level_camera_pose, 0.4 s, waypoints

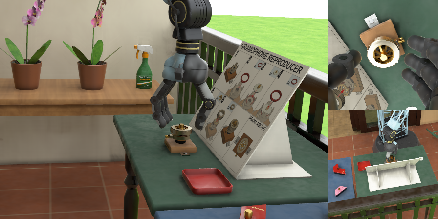R 67 371 1282, -1 100 0, -96 -1 28, 68, tips 0 -47 176, 30 44 178, 0 44 178, -30 44 178. Camera 453, 1 26 96, 100 -5 0
R517593570499600500404499528068t500500500i500500500m500500500r500500500

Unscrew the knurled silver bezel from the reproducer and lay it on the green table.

R517597571499600500404499528068
